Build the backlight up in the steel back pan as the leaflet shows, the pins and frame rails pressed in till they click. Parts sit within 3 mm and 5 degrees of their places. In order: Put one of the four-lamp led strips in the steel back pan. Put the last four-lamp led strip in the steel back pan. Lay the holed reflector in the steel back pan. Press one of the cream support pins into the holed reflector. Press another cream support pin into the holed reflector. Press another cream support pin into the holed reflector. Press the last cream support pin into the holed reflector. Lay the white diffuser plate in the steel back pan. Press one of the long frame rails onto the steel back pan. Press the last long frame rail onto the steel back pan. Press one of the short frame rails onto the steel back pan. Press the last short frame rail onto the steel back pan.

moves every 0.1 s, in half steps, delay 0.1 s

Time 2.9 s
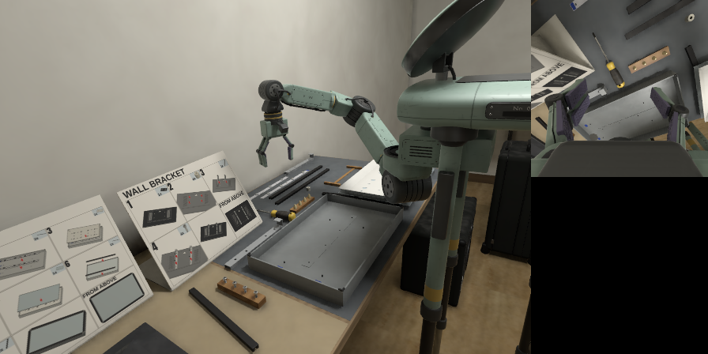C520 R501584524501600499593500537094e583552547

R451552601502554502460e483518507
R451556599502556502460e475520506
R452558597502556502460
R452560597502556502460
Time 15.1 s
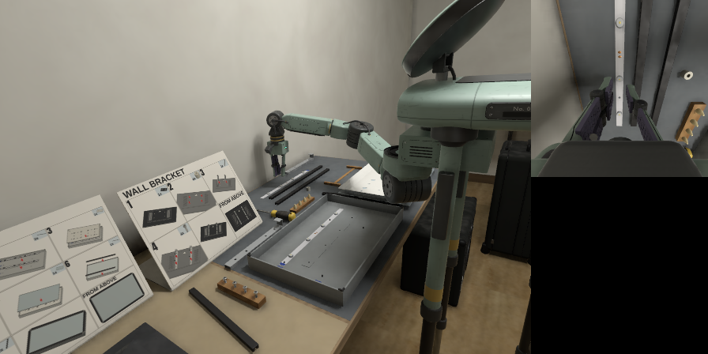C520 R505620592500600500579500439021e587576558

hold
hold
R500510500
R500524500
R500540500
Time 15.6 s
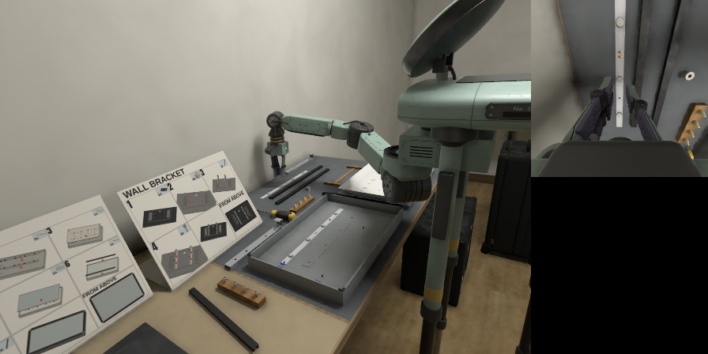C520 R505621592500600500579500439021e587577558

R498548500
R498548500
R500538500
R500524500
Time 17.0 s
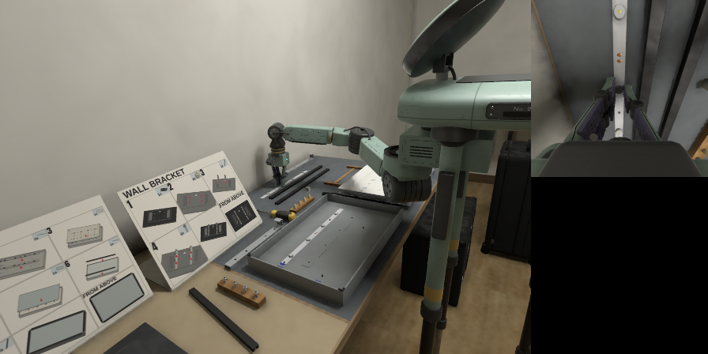C520 R505633592500600500579500439013e589583559

hold
hold
R500494500
R500484500
R500468500
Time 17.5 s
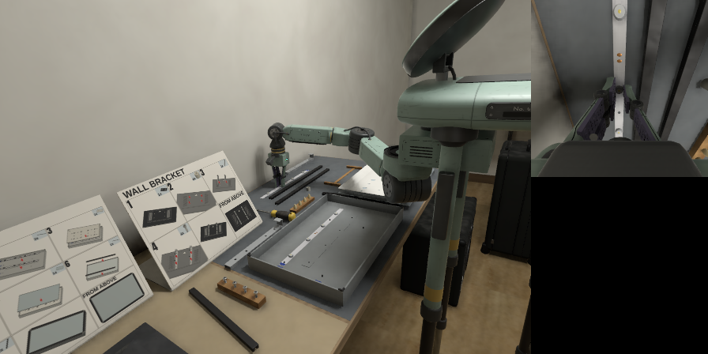C520 R505633592500600500579500439012e589583559

R500454500
R500448500
R500446500
R500446498
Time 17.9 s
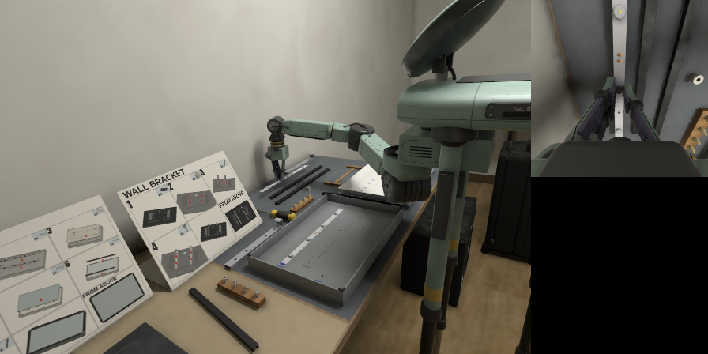C520 R505624592500600500579500439012e588578558

R498450500
R500464500
R500476500
R500490500
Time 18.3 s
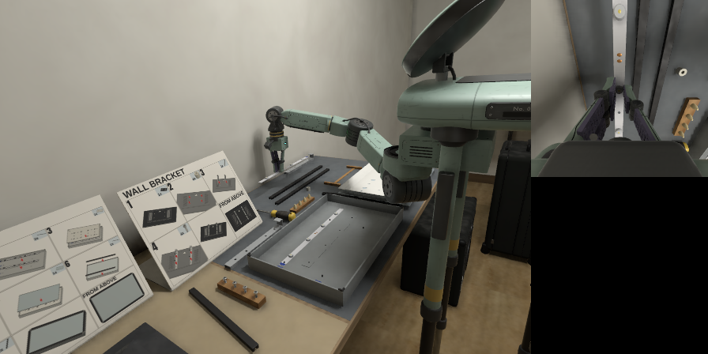C520 R505614592500600500579500439012e586573557

hold
R500500500
R500500500
B499500500
B495500496
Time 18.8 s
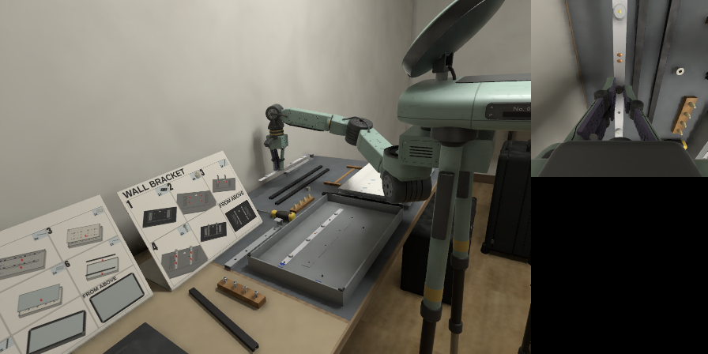C520 R505612592500600500579500439012e586573556

B488499489
B479499480
B470499473
B462499466
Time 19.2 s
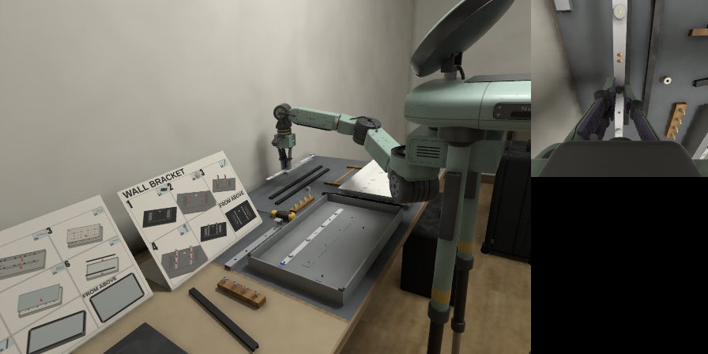C520 R517613594500600500576500435012e593573555

B455499458
B448499452
B443499448
B438499443
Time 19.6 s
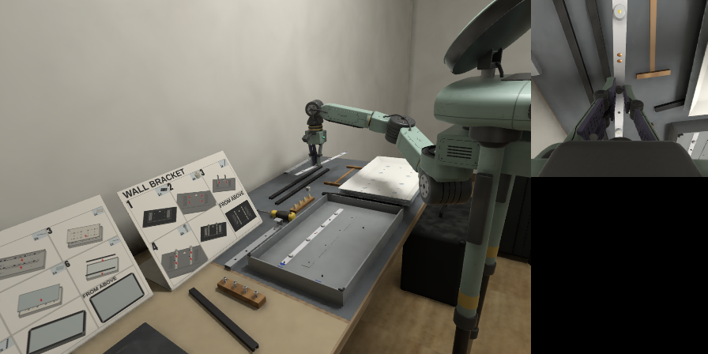C520 R554613596500600500567500426012e623573549

B434499438
B431499436
B430499435
B431500436
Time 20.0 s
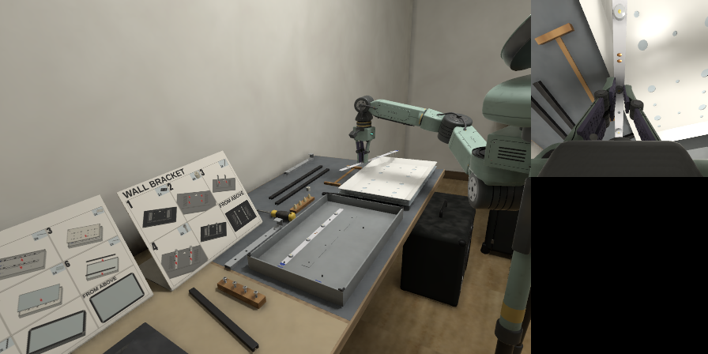C520 R609613591500600500552500415012e666573532

B431500436
B433500438
B434499439
B440499444
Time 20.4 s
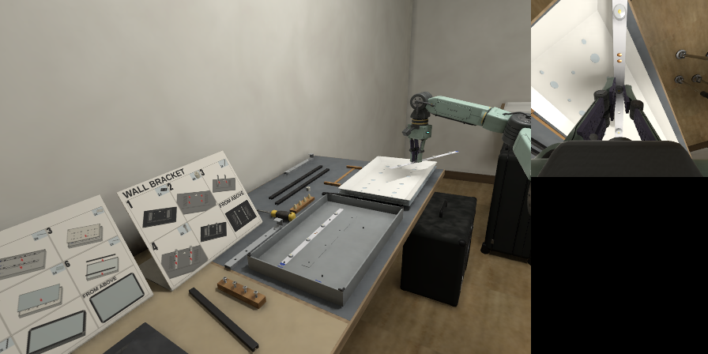C520 R662612575500600500535500406012e707573506

B444499447
B449499452
B455499459
B463499466
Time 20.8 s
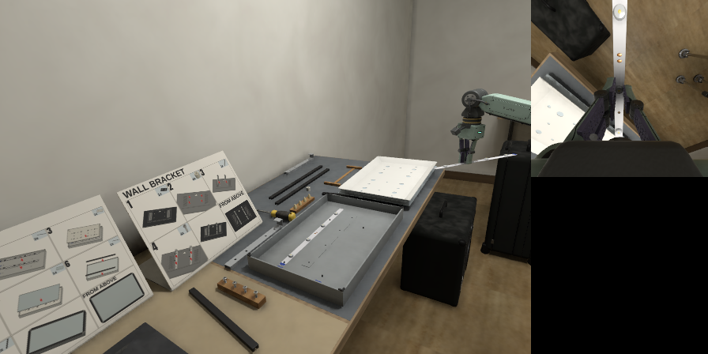C520 R701612556500600500520500402012e737573480

B472499473
B480498481
B488499489
hold
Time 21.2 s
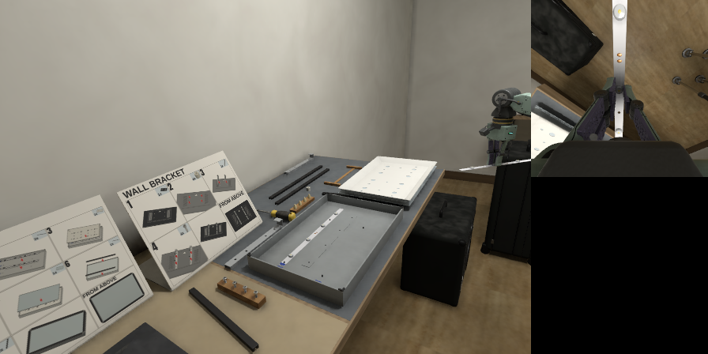C520 R719612544500600500513500401012e751573464

hold
hold
hold
hold
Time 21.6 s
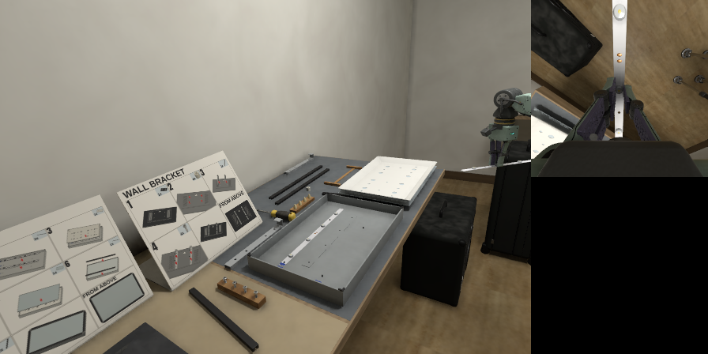C520 R720613544500600500513500401012e752573462

hold
R487498494500506500500
R469496485500512500500
R445492474500522500500
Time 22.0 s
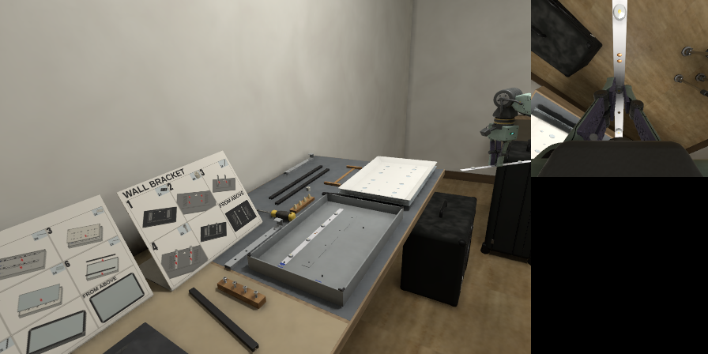C520 R718612543500600500510500401012e752573462

R423490463500532500500
R403486452500542500500
R390486446498546500500
R384488443498548502500
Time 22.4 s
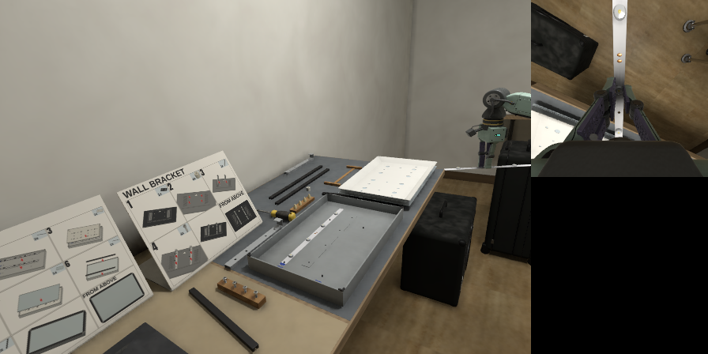C520 R700610534501600501484501401012e751570462

R382488444500550502500
R380488442500552502500
R380490442498552500500
R384494443498550500500
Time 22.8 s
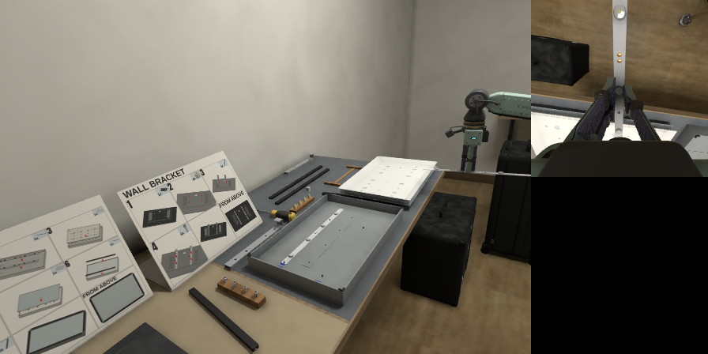C520 R674608522501600501449501414012e744564465

R380494442500550502500
R380496442500550502500e433492527
R384496443498550500500e428502530
R384500443498550500500e421496525
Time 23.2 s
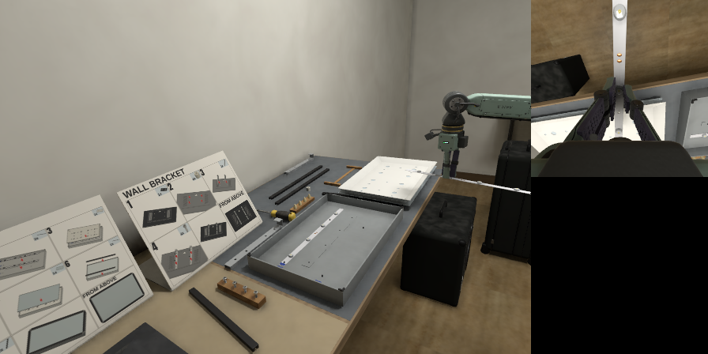C520 R649606510501600500421501439012e730559469

R382500444500550502500e415506526
R384502443502550502500e412506522
R380504442500550502500e403492511
R384504445500548500500e402496505
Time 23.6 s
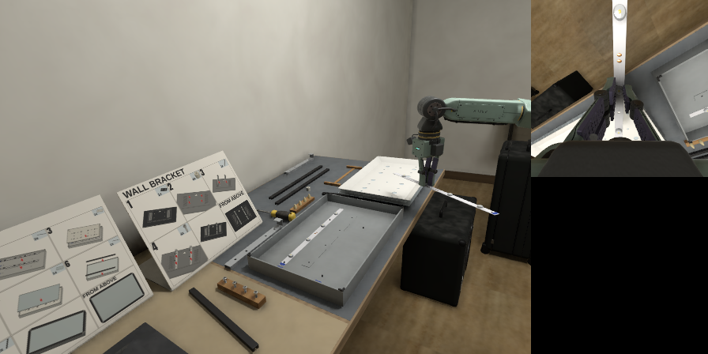C520 R623607497501600500404501472012e712560475

R384504443500550500500e396514506
R384508445500550502500e394512498
R381510442500550502500e393502487
R384510443502550502500e393498476
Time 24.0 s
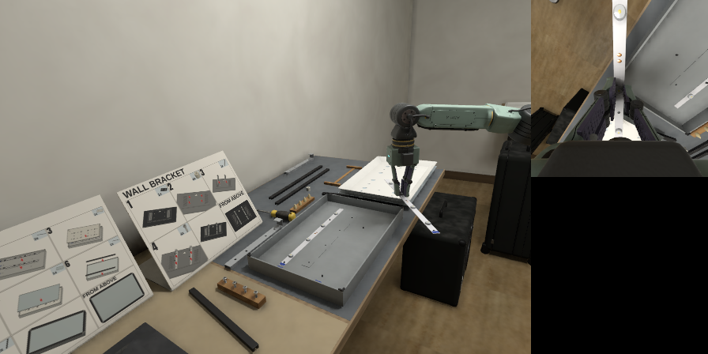C520 R597608485501600499400501509012e688561476

R384510443502550502500
R388514447500548502500
R390518446500546502500
R408526458502538502500
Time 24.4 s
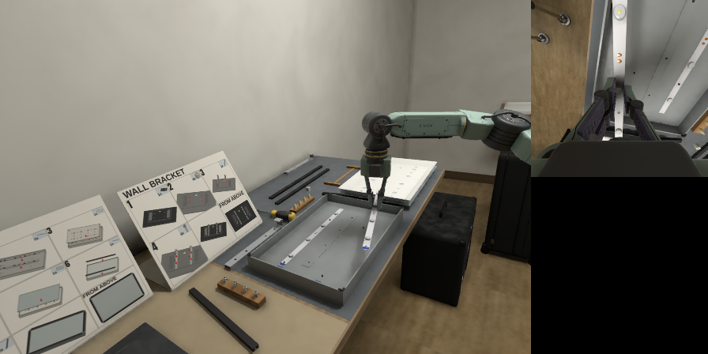C520 R573611473501600499410501544012e664561469

R430534468502530502500
R459538482500518502500
R481540493500510502500
R494530499
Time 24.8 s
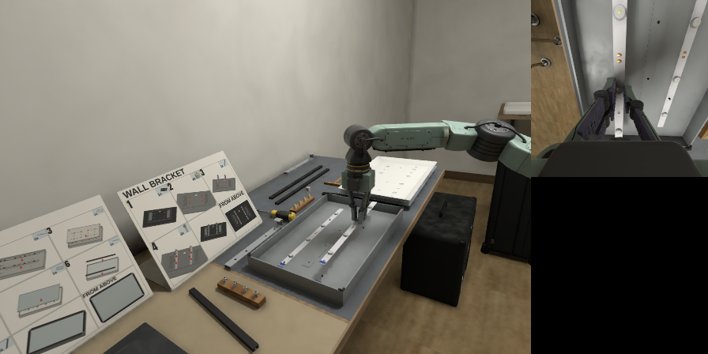C520 R559618466501600500420501560012e649565462

R500518500
R500510502
R500504502
hold
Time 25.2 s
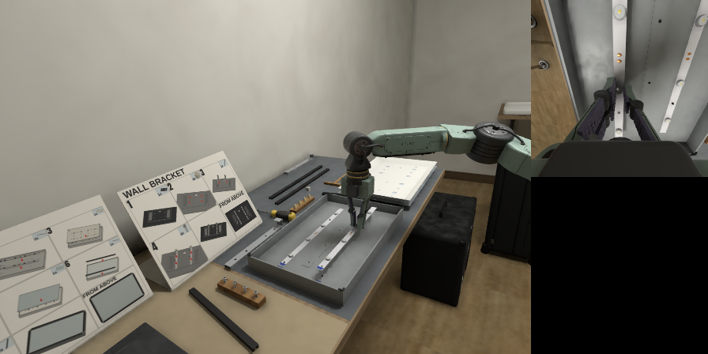C520 R559622466500600500421500561012e649567463

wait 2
R500508502
R500518502
R500526502
R500528502
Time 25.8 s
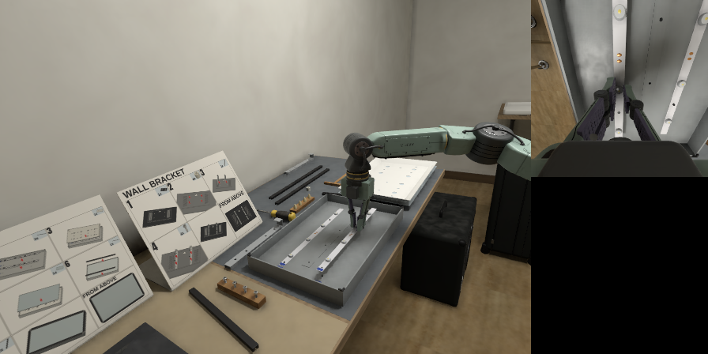C520 R559624467500600500421500561012e649568463

R500524500
R500518498
R500512500
R500508500
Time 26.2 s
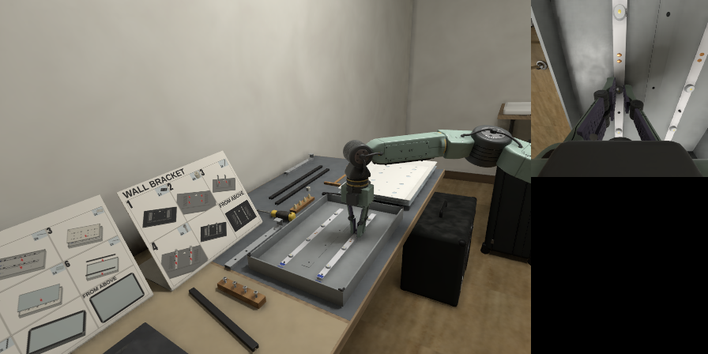C520 R559629467500600500421500561012e649570464

R500504500
hold
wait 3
R500500500500500500514
R500500500500500500509
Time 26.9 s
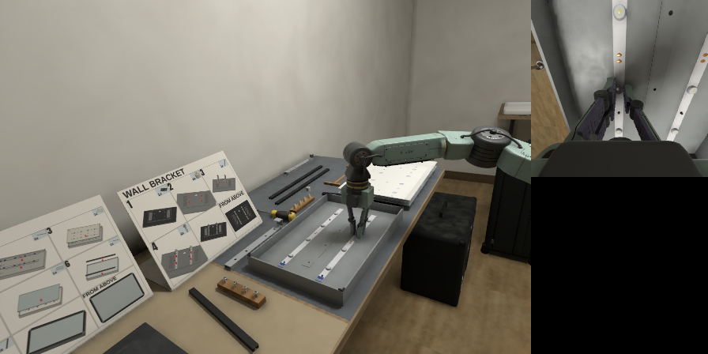C520 R559630467500600500421500561012e649571464

hold
R500502500
hold
hold
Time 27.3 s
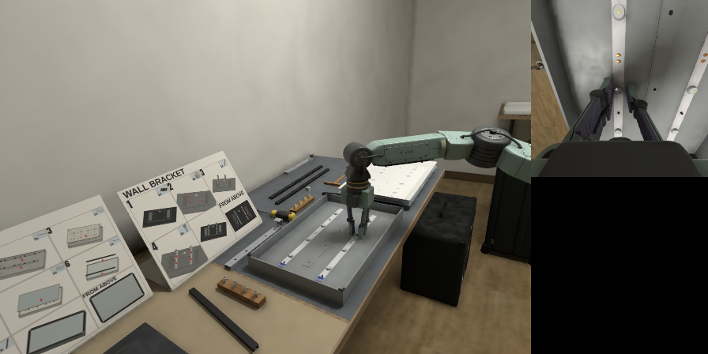C520 R559630467500600500421500561021e649571464

hold
R500490500
R500480500500500500497
R502462502500498500500
R507452505500494498500
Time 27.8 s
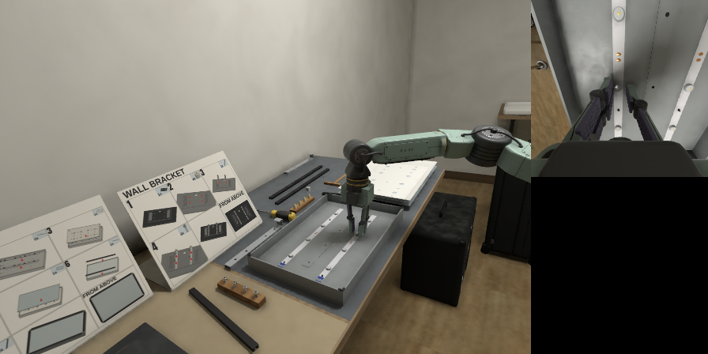C520 R559627467500600500421500561020e649570464

R521446515497482494497
R539450528494468491495
R560458545492448485500
R576470557493434481500
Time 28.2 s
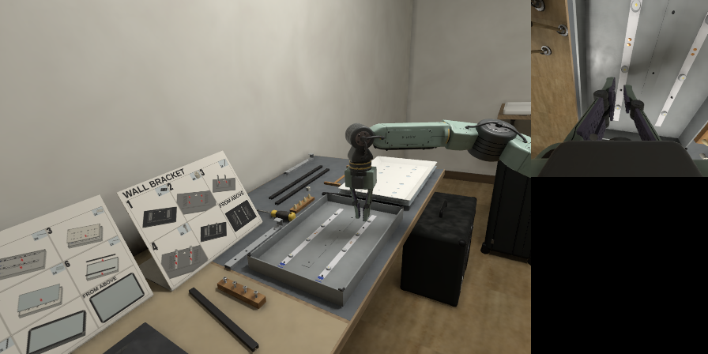C520 R565616471505600498411505546013e651566463

R590478567494424477500
R594482572498420474500
R595486574502418473500
R593490574506418473500
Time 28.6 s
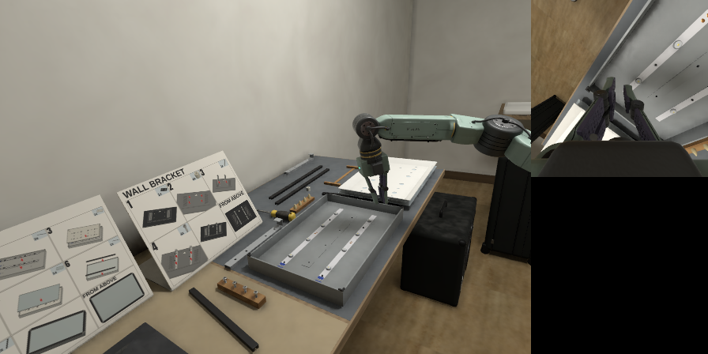C520 R584611486522598503403522491013e658564467

R595490574510418474500
R595492574512418476500
R595494576517418479500
R593496574519418481500e618474516
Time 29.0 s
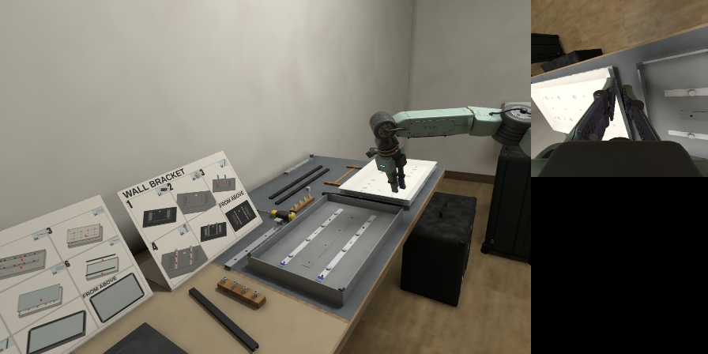C520 R605610502530591527431541441013e672559471

R590498573520420485500e633500522
R591500577522418486500e654532524
R589504575523420492500e666552514
R588506573524420496500e680566496
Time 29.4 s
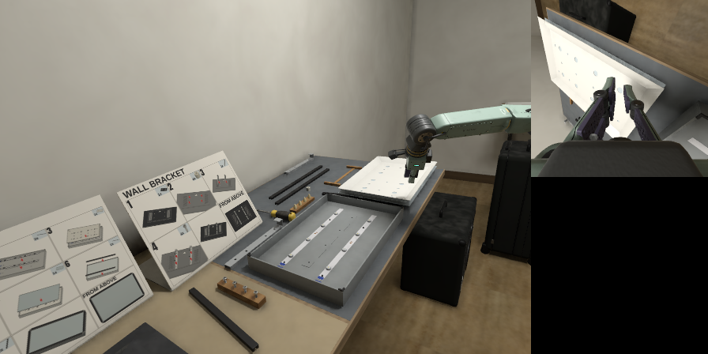C520 R625609518513582556480558421013e702559475

R586506571524420500500e686568471
R588510573525418504500
R584512568522420509500
R579514564520424511500e634586426
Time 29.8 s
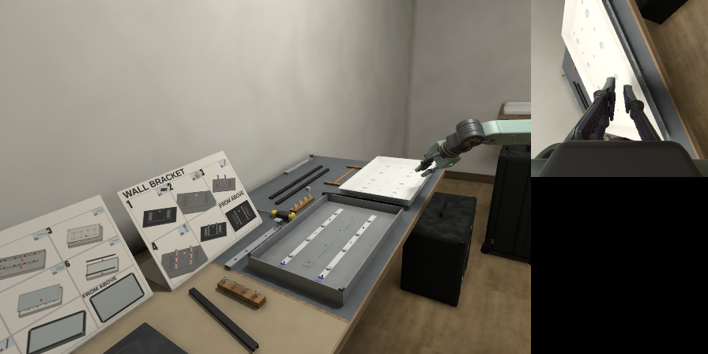C520 R643611533475570567525571434013e741573470

R574520559518432511500e599594436
R562526549514444512500
R544532536510460511500
R526534522507476509500
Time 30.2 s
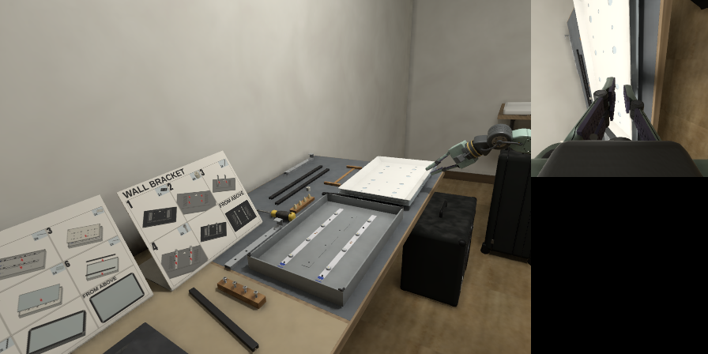C520 R658615545441559555544581460013e763592457

R512532510505488503500
R505524503
R500512500
R500504500498500500500
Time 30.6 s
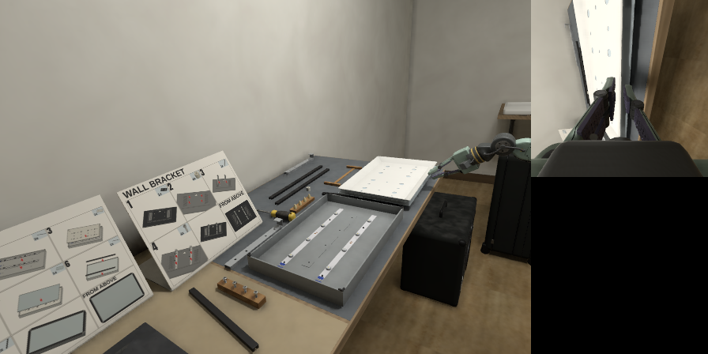C520 R660621547435556551545583466013e765602455

hold
R500500500500500500500
hold
hold
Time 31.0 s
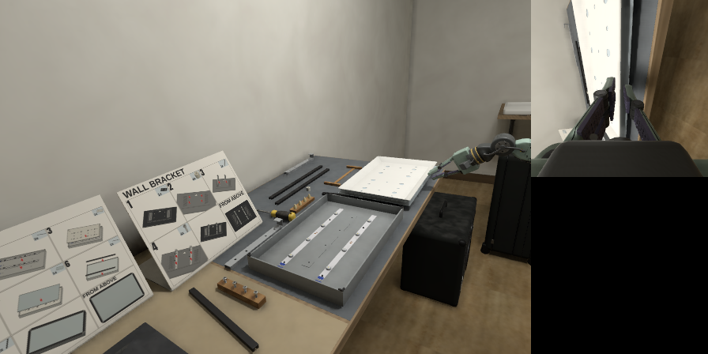C520 R660621547435556551544583465013e765602455

R496504503
R493508507
R485512510
R482514513
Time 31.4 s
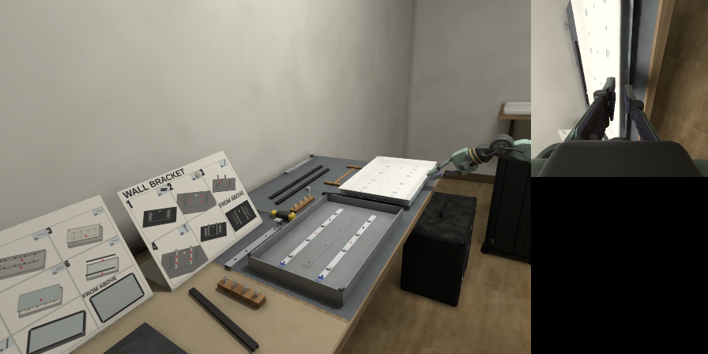C520 R659622548435556551544583465013e764602455

R482516513
R484514513
R487510510
R493506507
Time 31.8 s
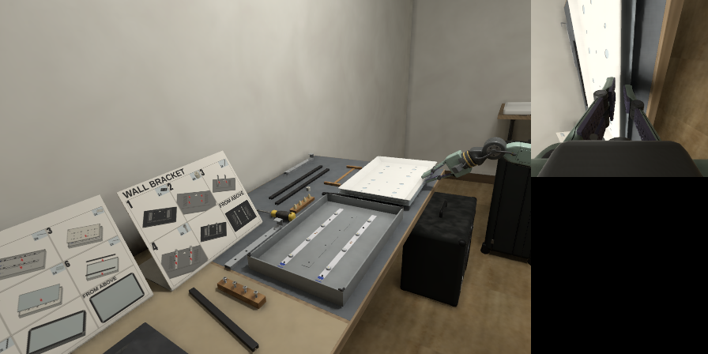C520 R655625550435556551545583465013e761603458

R496504503
hold
hold
hold
R500500500500500500487
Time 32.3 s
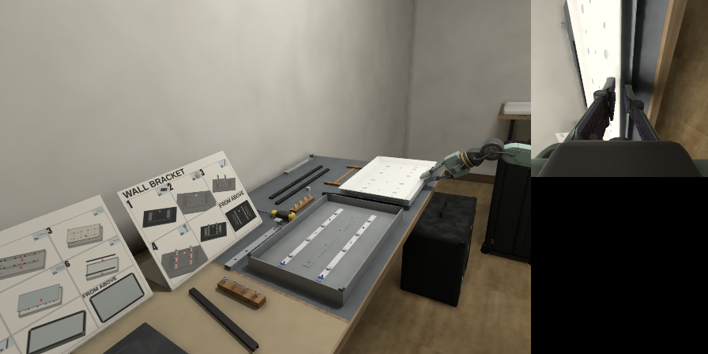C520 R655626551435556551544583465013e760604459

hold
hold
hold
hold
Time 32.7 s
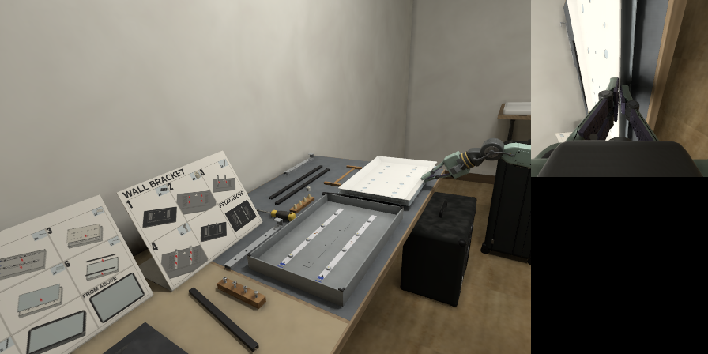C520 R655626551435556551545583465002e760604459

hold
hold
hold
R500490500
R500480500
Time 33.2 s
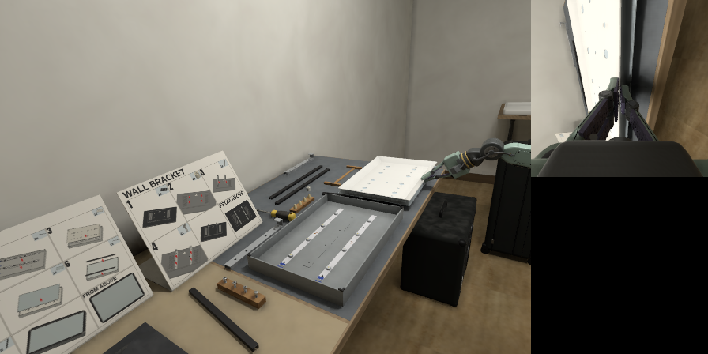C520 R655626551435557551545582465002e760604459

R500464500
R497450496
R490442485
R477444469
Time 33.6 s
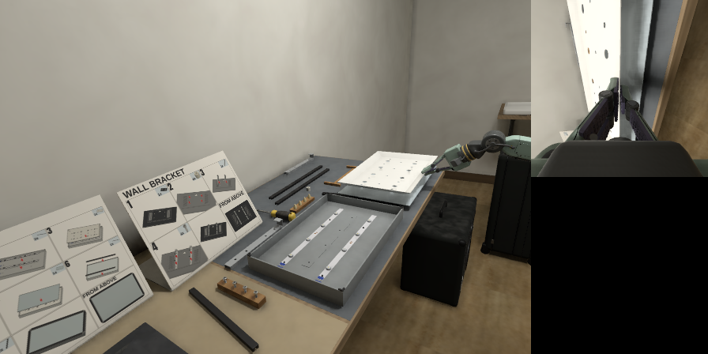C520 R654617550435557551545582465002e760600460

R457450448500500500500
R442462430
R430472416500498498500
R427478408498498498500
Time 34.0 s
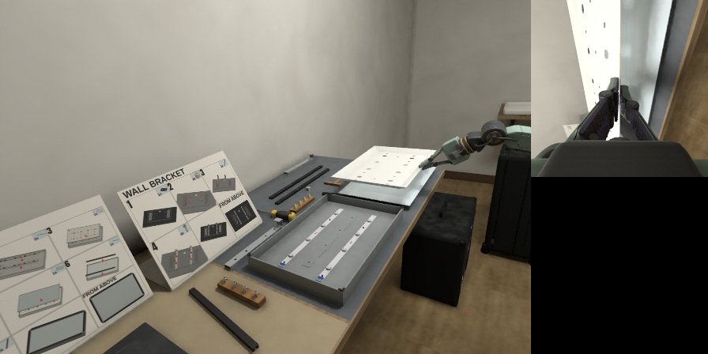C520 R644608538436557551545582465002e759591460

R422482405
R422482405498498498500
R422484405
R422486403
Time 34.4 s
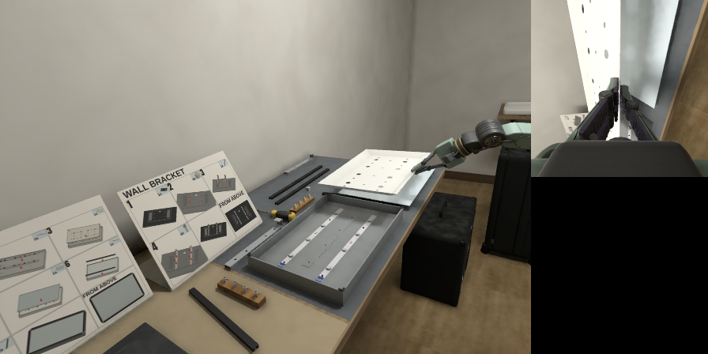C520 R627604517437559550547581464002e754582463

R422490403
R422492405498498498500
R420494403
R420496403498498498500
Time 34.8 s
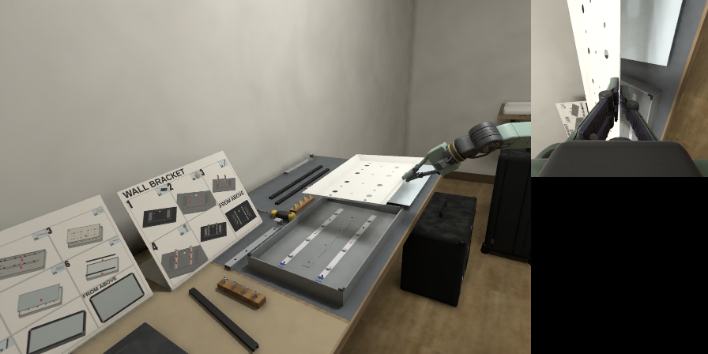C520 R610602496437560549548580463002e741574470

R422498403
R422500401
R422502405500500498500e376492524
R422504405498500498500e372504520
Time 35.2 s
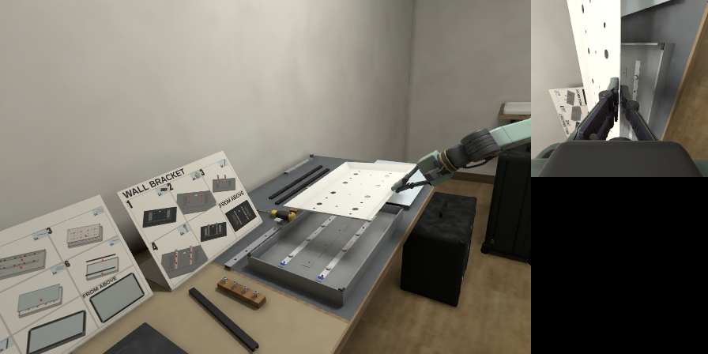C520 R593601475438561549549579463002e720566476

R420508401498498498500e369494506
R422510403e368504499
R432514414e375522493
R439522423498498500500e391522487
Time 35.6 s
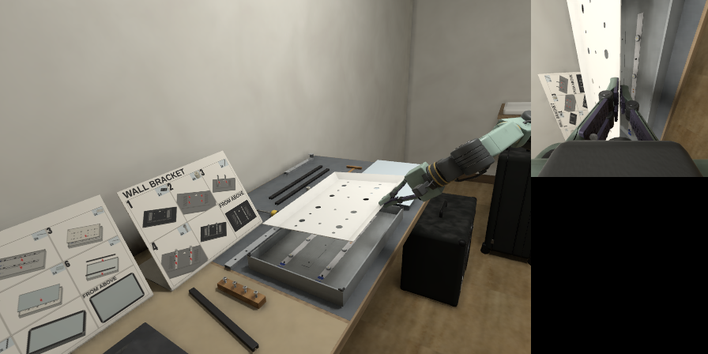C520 R576603455439563548550578462002e691565478

R457526446
R472526466
R487524484
R497516494500500500500
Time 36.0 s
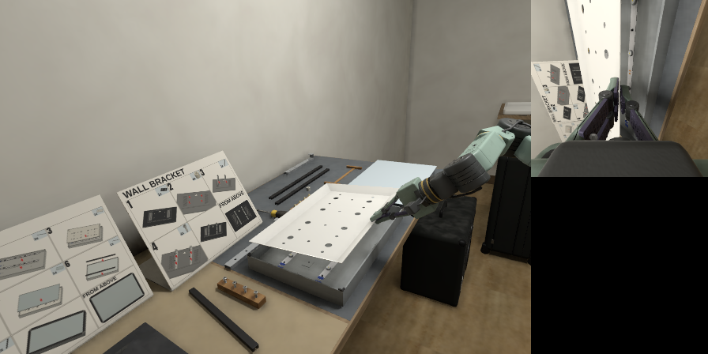C520 R568609444439563547550577461002e674569475

R502508500
R500504500
hold
hold
